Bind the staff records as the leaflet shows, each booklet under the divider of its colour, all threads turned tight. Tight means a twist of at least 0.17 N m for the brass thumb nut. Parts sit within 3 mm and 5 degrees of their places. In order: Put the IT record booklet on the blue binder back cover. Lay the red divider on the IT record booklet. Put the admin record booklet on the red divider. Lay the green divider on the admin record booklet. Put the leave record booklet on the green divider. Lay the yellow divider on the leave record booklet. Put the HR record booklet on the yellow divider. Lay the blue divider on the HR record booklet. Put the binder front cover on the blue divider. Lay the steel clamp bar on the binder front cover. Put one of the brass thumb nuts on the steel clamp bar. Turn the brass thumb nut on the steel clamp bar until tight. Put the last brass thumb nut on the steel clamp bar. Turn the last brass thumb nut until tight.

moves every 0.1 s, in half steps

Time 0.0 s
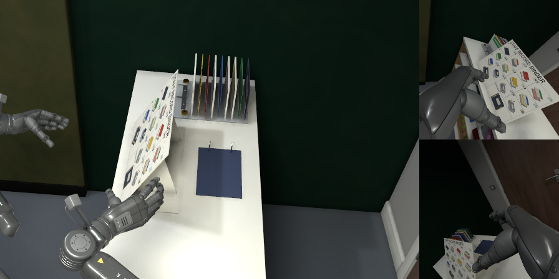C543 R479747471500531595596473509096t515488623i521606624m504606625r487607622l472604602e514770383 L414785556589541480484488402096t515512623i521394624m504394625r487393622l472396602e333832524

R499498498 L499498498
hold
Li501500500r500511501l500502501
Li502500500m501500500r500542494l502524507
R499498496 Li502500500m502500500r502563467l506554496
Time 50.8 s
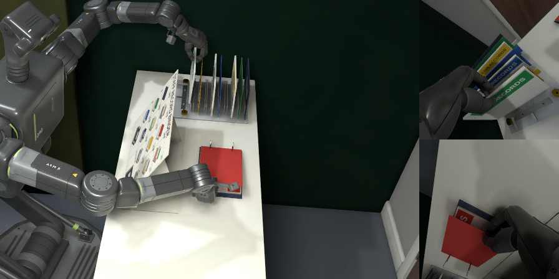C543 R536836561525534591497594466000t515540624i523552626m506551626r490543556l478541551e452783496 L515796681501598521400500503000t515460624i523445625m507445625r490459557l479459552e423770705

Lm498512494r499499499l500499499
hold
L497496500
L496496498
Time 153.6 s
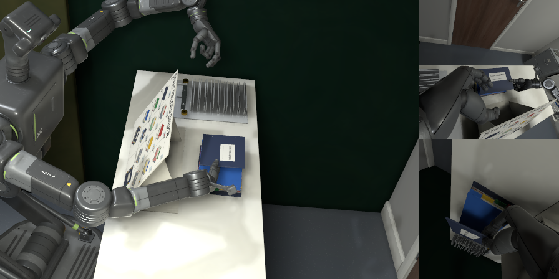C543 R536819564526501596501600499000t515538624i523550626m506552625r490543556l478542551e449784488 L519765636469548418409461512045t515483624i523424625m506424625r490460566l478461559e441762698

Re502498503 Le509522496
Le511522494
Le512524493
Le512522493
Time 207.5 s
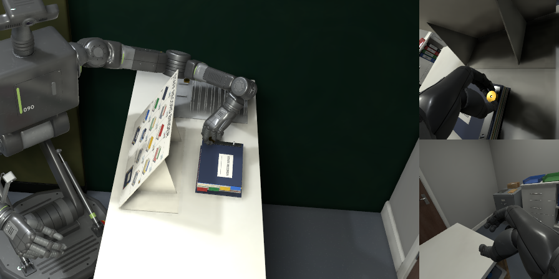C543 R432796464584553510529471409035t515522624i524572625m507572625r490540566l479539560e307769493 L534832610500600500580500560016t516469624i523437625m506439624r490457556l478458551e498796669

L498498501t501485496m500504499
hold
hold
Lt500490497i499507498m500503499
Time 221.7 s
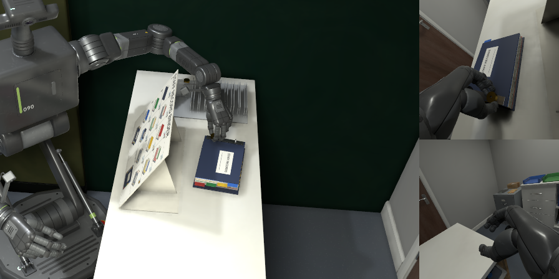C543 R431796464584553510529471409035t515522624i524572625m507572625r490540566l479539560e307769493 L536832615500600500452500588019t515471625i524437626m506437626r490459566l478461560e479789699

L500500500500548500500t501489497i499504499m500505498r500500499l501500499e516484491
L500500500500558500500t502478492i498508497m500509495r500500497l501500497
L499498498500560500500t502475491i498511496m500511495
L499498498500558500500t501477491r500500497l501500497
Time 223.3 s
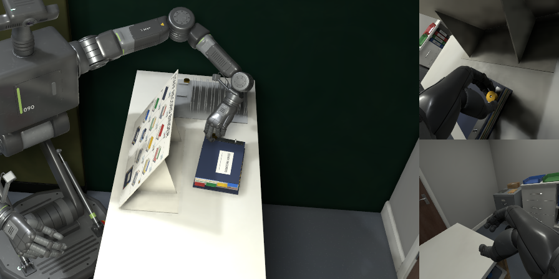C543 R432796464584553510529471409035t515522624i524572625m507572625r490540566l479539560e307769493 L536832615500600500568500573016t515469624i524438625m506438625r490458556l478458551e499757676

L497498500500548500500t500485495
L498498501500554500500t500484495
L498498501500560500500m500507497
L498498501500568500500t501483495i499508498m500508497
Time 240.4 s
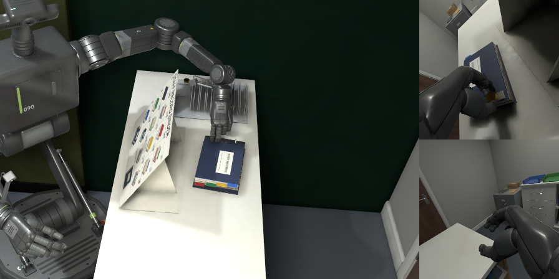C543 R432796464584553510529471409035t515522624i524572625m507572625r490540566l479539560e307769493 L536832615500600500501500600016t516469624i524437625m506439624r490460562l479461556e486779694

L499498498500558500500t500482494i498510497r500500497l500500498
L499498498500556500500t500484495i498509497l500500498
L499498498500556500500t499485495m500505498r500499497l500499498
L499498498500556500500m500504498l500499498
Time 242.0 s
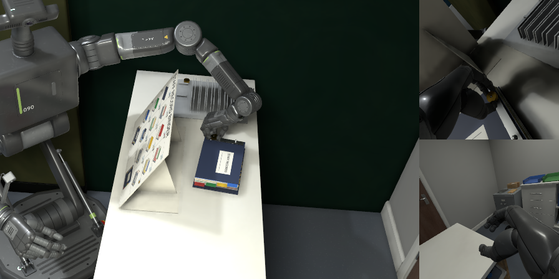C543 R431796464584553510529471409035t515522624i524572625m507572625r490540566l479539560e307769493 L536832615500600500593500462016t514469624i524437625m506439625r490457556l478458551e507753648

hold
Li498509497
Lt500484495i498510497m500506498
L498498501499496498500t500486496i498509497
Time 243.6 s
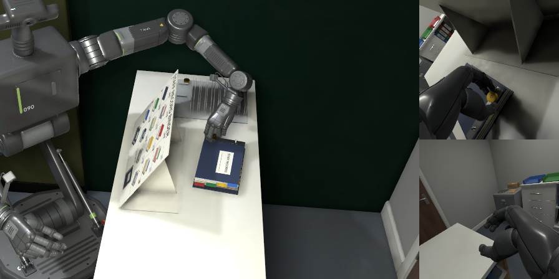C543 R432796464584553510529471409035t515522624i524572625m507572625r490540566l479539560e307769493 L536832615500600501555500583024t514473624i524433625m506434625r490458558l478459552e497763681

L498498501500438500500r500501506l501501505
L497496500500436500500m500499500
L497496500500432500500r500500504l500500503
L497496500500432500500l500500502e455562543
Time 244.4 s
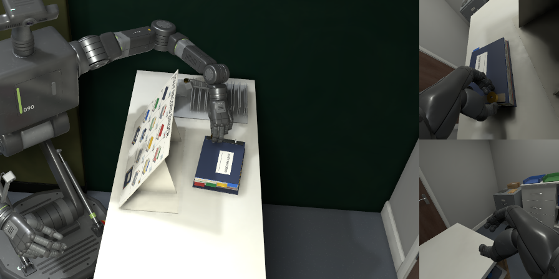C543 R431796464584553510529471409035t515522624i524572625m507572625r490540566l479539560e307769493 L536832615500600500469500595026t515473624i524433625m506433625r490460566l478460559e482784698

L499498498499448498500l500501501
hold
L500498500500496500500
hold
hold
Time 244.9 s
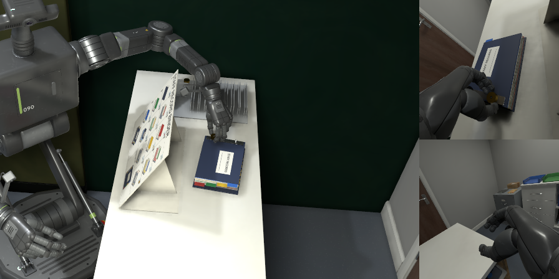C543 R431796464584553510529471409035t515522624i524572625m507572625r490540566l479539560e307769493 L536832615500600500448500585026t515474624i524433625m506433625r490460566l478461560e479786699

Lt500496500i500504500m500505500
L498498501500504500500
L498498501500516500500t500499500i500505500m500505500
L500498500500532500500t500498500i500501500m500501500
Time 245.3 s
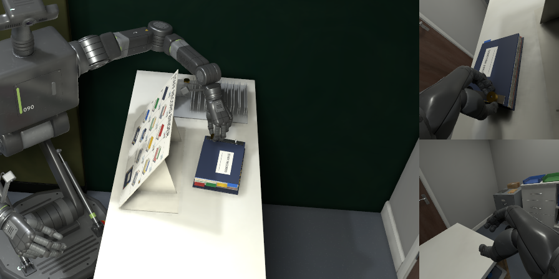C543 R431796464584553510529471409035t515522624i524572625m507572625r490540566l479539560e307769493 L536832615500600500453500589020t515472624i524437625m506437626r490460566l478461560e479786699

L499500498502548499500t501487496i499505498m500505497r500500498l501499498
L499498498502558499500t502476492i498510496m499510495r500500497
L499498498500560500500t503472489i498514495m499512494r500500497l501499497
L499496498500558500500r500500497
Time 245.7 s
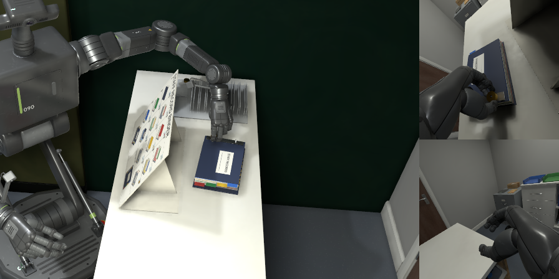C543 R432796464584553510529471409035t515522624i524572625m507572625r490540566l479539560e307769493 L536832615500600500489500599015t517469623i523437625m505440624r490460563l479460557e483783697

L497496500500554500500t501473489i498516495m500511496r500500497l500500498e530458477
L497496500500552500500r500500497l500500498
L497496500500552500500t499474490r500500497l500500498
L497498500500554500500t498476491i498514495m500510496l500499498
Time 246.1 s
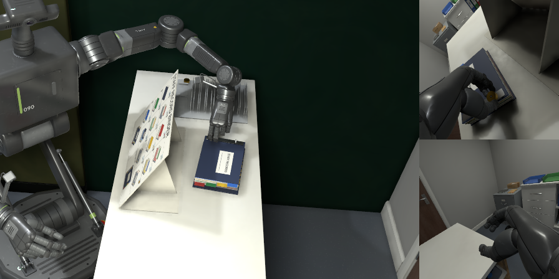C543 R432796464584553510529471409035t515522624i524572625m507572625r490540566l479539560e307769493 L536832615500600500523500597015t518468624i524437625m505440624r490460560l479460554e489775692

L497498500500552500500t497478492i498513495m500508496r500499497l500499498
L497498500500550500500t497481493i498511496m500507497l500499498
L497498500500550500500t496483494i498510496m501506497l500499498
L497498500502550499500t496484495i498509497m501505498r499499499
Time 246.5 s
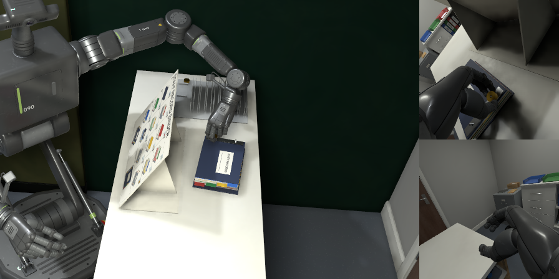C543 R432796464584553510529471409035t515522624i524572625m507572625r490540566l479539560e307769493 L536832615500600500550500586015t517468624i524437625m505440624r490459557l478459552e496764683

L497498500502550499500t496485495
L497498500500550500500t496483494i498510497r500499499
L497498500500554500500m500506497r500499499
L497496500500558500500t497481493m500507497
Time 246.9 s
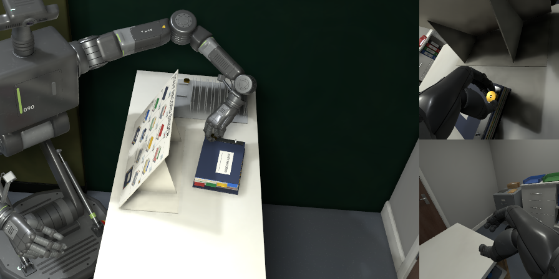C543 R432796464584553510529471409035t515522624i524572625m507572625r490540566l479539560e307769493 L536832615500600500579500561015t516469624i524437625m506439624r490458556l478458551e501758672

L497496500500566500500t497480493i498511496m500508497
L498498501500574500500i498512496r500499500
L498498501502586499500
L497498502502598499500
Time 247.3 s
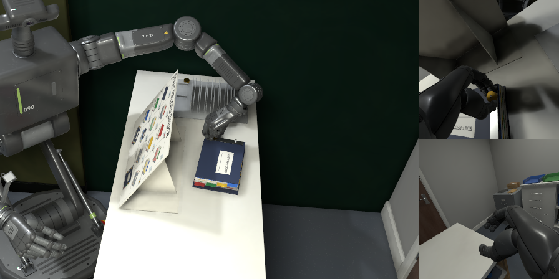C543 R432796464584553510529471409035t515522624i524572625m507572625r490540566l479539560e307769493 L536832615500600500599500514015t516468624i524437625m505439625r490457556l478458551e505755659

L497498502500606500500
L498498501500604500500
L498496501500572500500
Lt497482494i498511497m501507497
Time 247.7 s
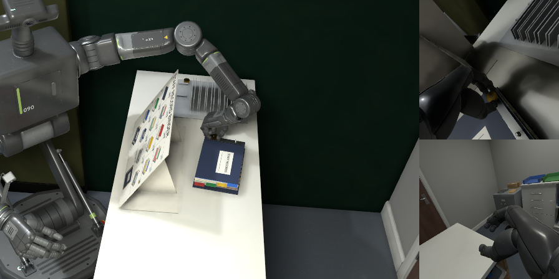C543 R431796464584553510529471409035t515522624i524572625m507572625r490540566l479539560e307769493 L536832615500600500591500458015t516468624i524438625m505440625r490457556l478458551e507753648

L500498503500506500500
hold
L498498501t496483494i498510497m500506498
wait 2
Lt497483494m500506497
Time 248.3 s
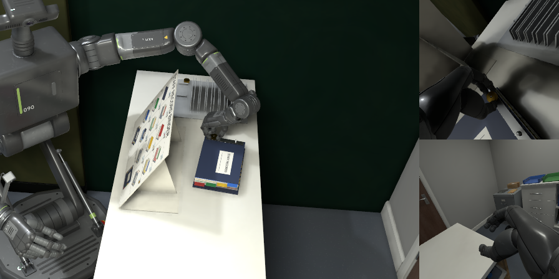C543 R432796464584553510529471409035t515522624i524572625m507572625r490540566l479539560e307769493 L536832615500600500590500457015t515469624i525438625m506439625r490457556l478458551e507753648

hold
Lt498485495i498509497m500505498
L498498501500482500500t499494498i499504499m500502499
L498498501500460500500t500501500i500499500m500500501
L498498501499430498500t500501500i500499500m500499500
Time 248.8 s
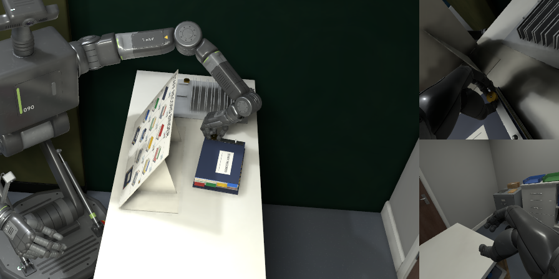C543 R432796464584553510529471409035t515522624i524572625m507572625r490540566l479539560e307769493 L536832615500600500596500473018t514471624i525436626m506438625r490457556l478458551e507754649

L498498501499406498500t500501500i500498500m500498500
L500498503500394500500t501502500i500498500m500498500
L498498501498394501500t501502500i500497500m500497500
L498498501498402501500
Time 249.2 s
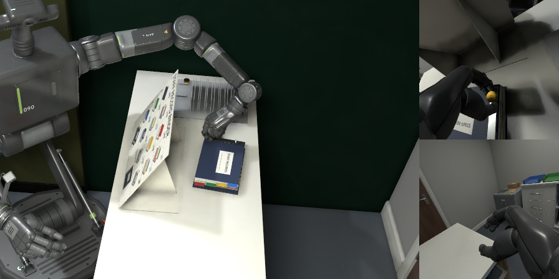C543 R432796464584553510529471409035t515522624i524572625m507572625r490540566l479539560e307769493 L536832615500600500592500539023t515473624i525434625m506435625r490457556l478458551e505756661

L497496500499412498500i500498500
L497496500499424498500t500499500
L497496500499432498500
L498498501500436500500t500499500m500499500r500501502l500501502
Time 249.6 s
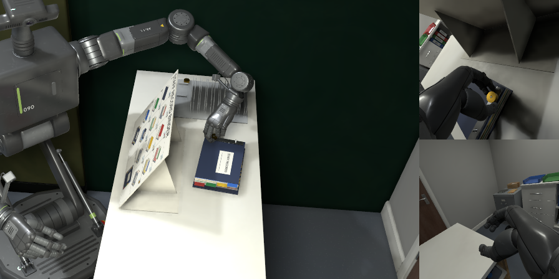C543 R432796464584553510529471409035t515522624i524572625m507572625r490540566l479539560e307769493 L536832615500600500561500579024t515473624i525433625m506434625r490457556l478458551e499761677

L498498501500436500500t500501500
L497498500500438500500t500501500
L497498500498436501500r500500502l501501502
L497496500500436500500i499500500r500500503l501502503
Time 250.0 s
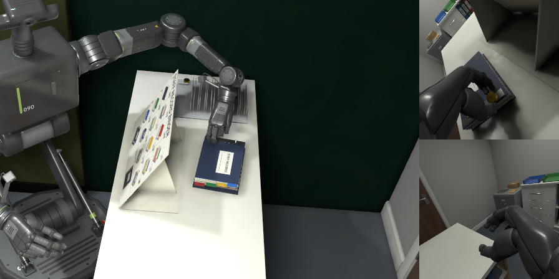C543 R432796464584553510529471409035t515522624i524572625m507572625r490540566l479539560e307769493 L536832615500600500529500596025t515473624i525433625m506433625r490458559l478459554e491772689

L498498501500434500500m500499500r500500504
L500496500500432500500l501501503
L500498500500430500500l500500502
L499498498500426500500r500500502l500500502
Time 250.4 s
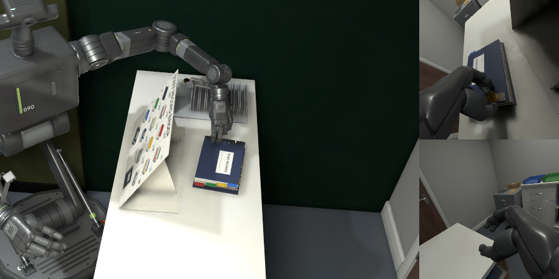C543 R431796464584553510529471409035t515522624i524572625m507572625r490540566l479539560e307769493 L536832615500600500479500598026t515473624i524433625m506433625r490458563l479461557e483784696

L497498500500424500500e473518520
L497498500500444500500l500500502
L499496498500472500500r500501501
hold
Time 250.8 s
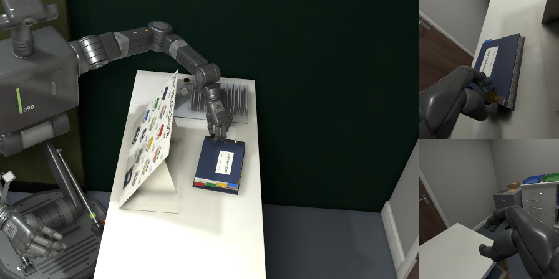C543 R431796464584553510529471409035t515522624i524572625m507572625r490540566l479539560e307769493 L536832615500600500449500586026t515473624i524433625m506433625r490459564l478461559e479786699

L500498500r500501501
Lr500501501
Lt500497500i500505500m500504500r500501501
Lt500491500m500510500
Lt500491500i500505500m500505500
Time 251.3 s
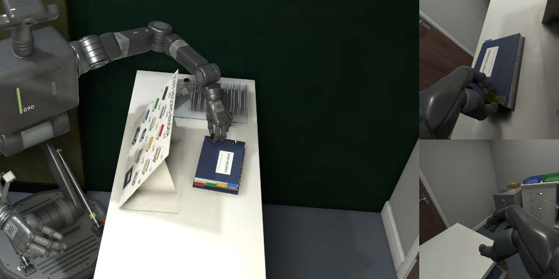C543 R431796464584553510529471409035t515522624i524572625m507572625r490540566l479539560e307769493 L536832615500600500449500586022t515472624i524435626m506435625r490460566l478461560e479786699

L500500500t500502500i500506500m500505500
Lt501492497i499505498m500504497l501500499
L500500500500502500500t503479493i498510496m500510495r500500497l501500498
L498500501500506500500t504468487i497514494m500513493l501500497
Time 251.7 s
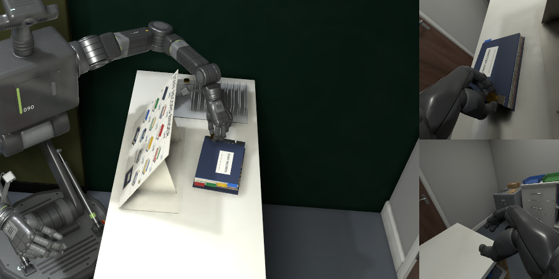C543 R431796464584553510529471409035t515522624i524572625m507572625r490540566l479539560e307769493 L536832615500600500450500587016t515470624i524438625m506439625r490460564l479461558e480786699

L498498501500518500500t503475491i498511496m500510496r500500497
L500498500500528500500t502479493i498510497m499508497r500500497l501500497
L500498500500534500500t502480493m499509496r500500497
L499498498500534500500r500500497l500500498
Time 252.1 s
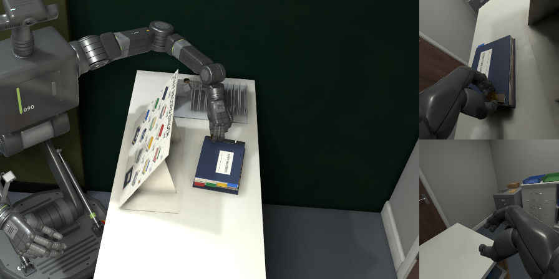C543 R431796464584553510529471409035t515522624i524572625m507572625r490540566l479539560e307769493 L536832615500600500466500594015t517469624i524437625m506440625r491460561l480461555e481786698

L499498498500534500500t500480493i498512496r500500497l500500498
L499498498500534500500
L497498500500532500500t498477491i498513495r500499498l500499498
L497498500500530500500t497474490i498514495m500510496e516482488
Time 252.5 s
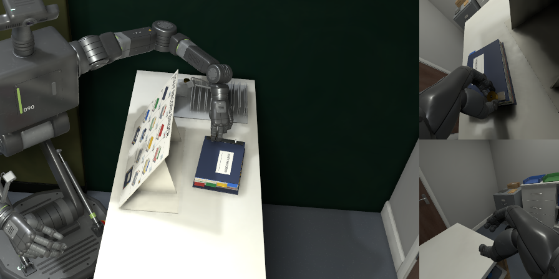C543 R432796464584553510529471409035t515522624i524572625m507572625r490540566l479539560e307769493 L536832615500600500487500599015t519468624i524437625m505441624r491460558l479460552e483784696

L497498500500522500500t497472488i498516494m500511495
L497498500500516500500r499499499l500499499
L497498500500512500500
L497498500500512500500t496473489r499499499l500499499
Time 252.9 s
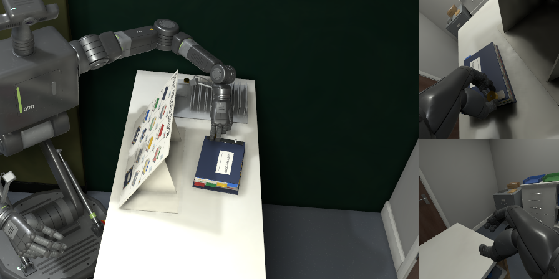C543 R432796464584553510529471409035t515522624i524572625m507572625r490540566l479539560e307769493 L536832615500600500498500600014t519468624i525438625m505441624r490459557l478459551e485781695

L497498500502512499500
L497498500502510499500
L497498500500510500500t495473489r500498499l500499500
L497498500500512500500
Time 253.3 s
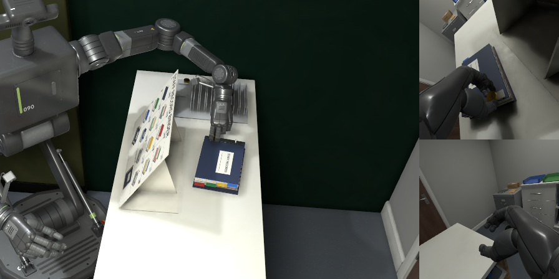C543 R432796464584553510529471409035t515522624i524572625m507572625r490540566l479539560e307769493 L536832615500600500505500600014t518468624i525438625m505440624r490457556l478458551e486780694

L497498500500512500500
L499498498500512500500
L499498498500512500500
L499498498500514500500
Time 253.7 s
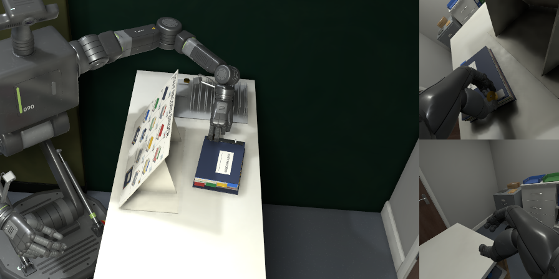C543 R431796464584553510529471409035t515522624i524572625m507572625r490540566l479539560e307769493 L536832615500600500513500599014t517468624i525438625m505440625r490457556l478458551e488778693

L497498500500522500500
L497498500500524500500
L497498500500518500500t495473488i497514495
hold
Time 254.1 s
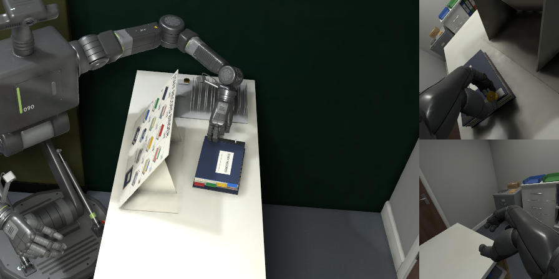C543 R432796464584553510529471409035t515522624i524572625m507572625r490540566l479539560e307769493 L536832615500600500525500597014t516468624i525438625m505440625r490457556l478458551e490774690

hold
hold
L499498498500518500500
L499498498502536499500
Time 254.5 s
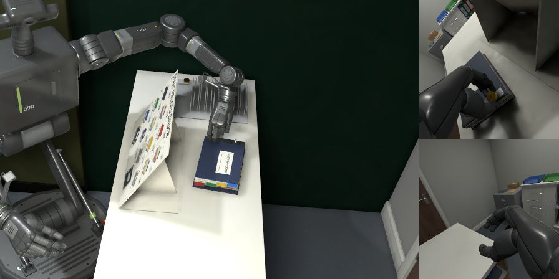C543 R431796464584553510529471409035t515522624i524572625m507572625r490540566l479539560e307769493 L536832615500600499531501595014t514468624i525438625m505440625r490457556l478458551e491773690

L499498498502546499500e532440456
L499498498500544500500
L497498500500544500500
L497498500500544500500
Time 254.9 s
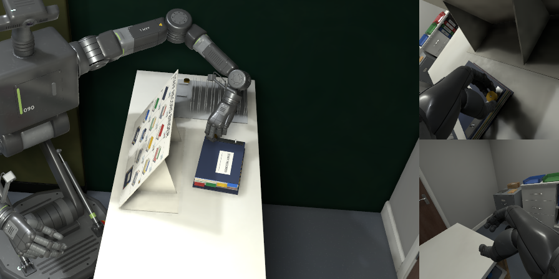C543 R432796464584553510529471409035t515522624i524572625m507572625r490540566l479539560e307770493 L536832615500600500558500582014t514468623i525438625m505440625r490457556l478458551e497762681

L497498500500544500500
L497498500500544500500
L497498500500544500500t499473489i496515495
L497498500500546500500
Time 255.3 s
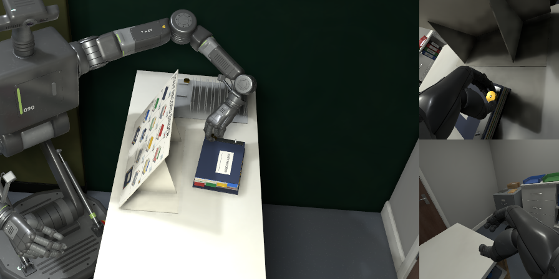C543 R432796464584553510529471409035t515522624i524572625m507572625r490540566l479539560e307769493 L536832615499600500578501562014t514468624i524438625m505440625r490457556l478458551e501757672

L497498500502546499500
L497498500502546499500
L498498501502544499500
L498498501500544500500
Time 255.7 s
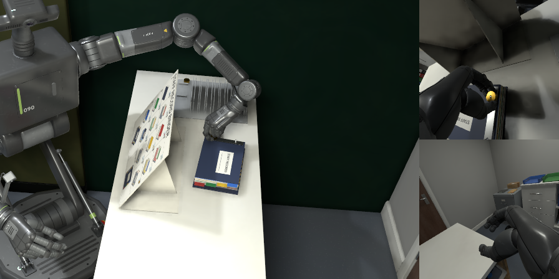C543 R432796464584553510529471409035t515522624i524572625m507572625r490540566l479539560e307769493 L536832615500600500593500536014t514468624i524438625m505440625r490457556l478458551e504755663

L498498501500544500500
L498498501500544500500
L498498501500546500500
L498498501500546500500
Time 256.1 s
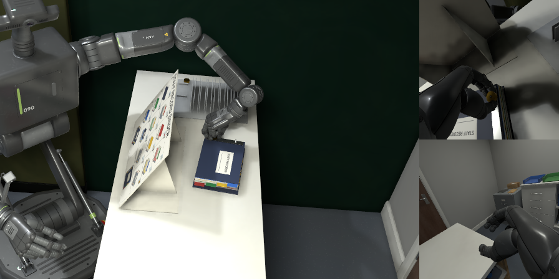C543 R432796464584553510529471409035t515522624i524572625m507572625r490540566l479539560e307769493 L536832615499600500599501511014t514468624i524438625m505440625r490457556l478458551e506754656

L498498501499546498500
L498498501500542497500
L498498501502528499500
hold
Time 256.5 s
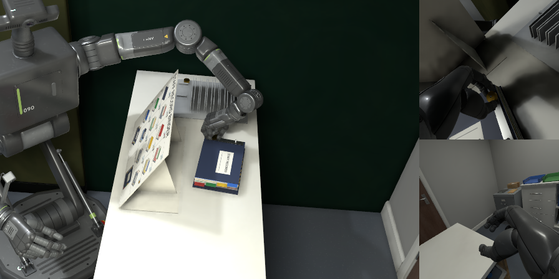C543 R431796464584553510529471409035t515522624i524572625m507572625r490540566l479539560e307769493 L536832615500600500599500484014t515468624i523438626m505440625r490457556l478458551e507754651

L498498501500498500500
hold
hold
hold
hold
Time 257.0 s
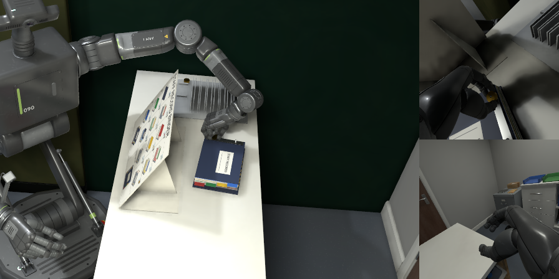C543 R432796464584553510529471409035t515522624i524572625m507572625r490540566l479539560e307769493 L536832615500600500599500486014t515468624i523438626m505440625r490457556l478458551e507754651

L498498501500522500500i498516493
L498498501500538500500
L498498501500534500500
hold
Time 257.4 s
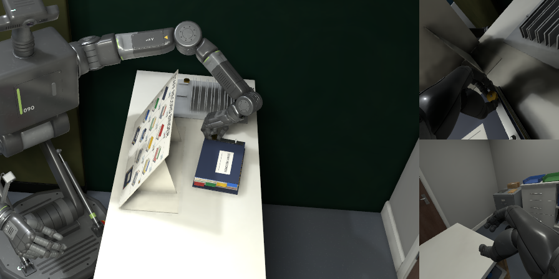C543 R431796464584553510529471409035t515522624i524572625m507572625r490540566l479539560e307769493 L536832615499600500595500470014t517468624i525438625m505441624r490457556l478458551e507753649

Lm501509496
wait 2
Lt493473488i496517494
Lt496486495i498509497m500505498
Lt501500500i501500500m500501500
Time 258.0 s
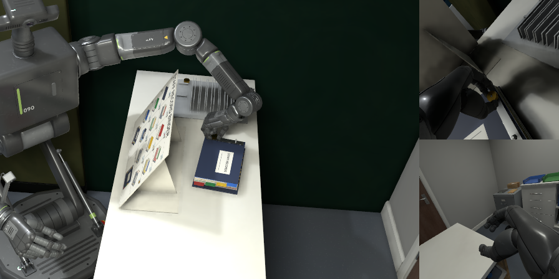C543 R432796464584553510529471409035t515522624i524572625m507572625r490540566l479539560e307769493 L536832615499600500595500469015t518469624i524437625m505441625r490457556l478458551e507753648

Lt500501500i501499500m500499500
Lt499501500i500499500m500498500
Lt499501500i500498500m500497500
Lt499502500i500498500m500497500
Lt498507500i499493500m501490500r500502504l501502502
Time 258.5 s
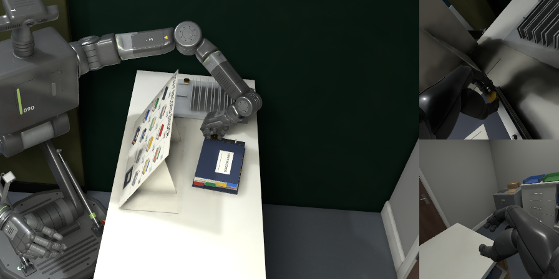C543 R432796464584553510529471409035t515522624i524572625m507572625r490540566l479539560e307769493 L536832615499600500595501468021t518471624i525434625m505437625r490457556l478458551e507753648

Lt497507500i499495500m501490500l500501503
Lm501493500r500502507l501502505
Lt498503500m501499500l500501504
Lt499500500r500500504
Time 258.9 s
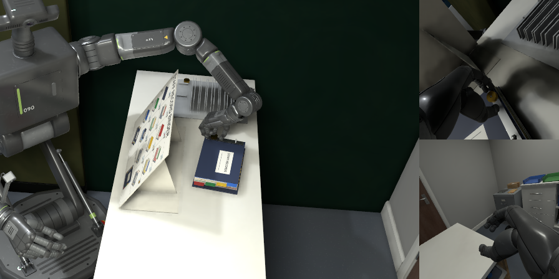C543 R432796464584553510529471409035t515522624i524572625m507572625r490540566l479539560e307769493 L536832615500600500595500468034t516478624i524429625m506428625r490459563l478460556e507753648

Lr500500502l500500502
L498496501r500500502
L498494501l501500502
L498488501r500500501
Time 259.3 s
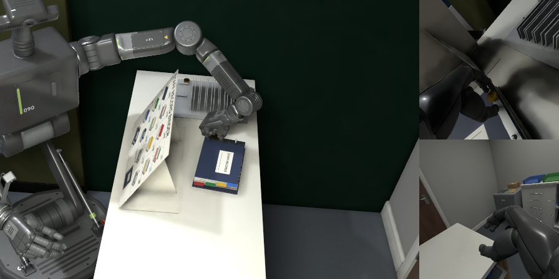C543 R432796464584553510529471409035t515522624i524572625m507572625r490540566l479539560e307769493 L536832615500600500595500468033t515478624i524429625m507429625r490459565l478460559e507753649

L498480501
L495468504496492498500
L493456510490476497500
L489444526482454493500
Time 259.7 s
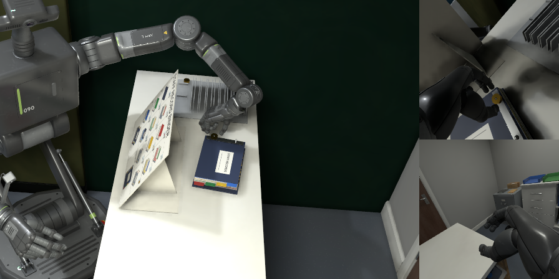C543 R432796464584553510529471409035t515522624i524572625m507572625r490540566l479539560e307769493 L536825616501600496597498478033t515477624i524429625m507429625r490459566l479460559e506751653

L485442541477430492500
L480446550474416492500
L476456548475416493500
L473466545476418495500e425668628
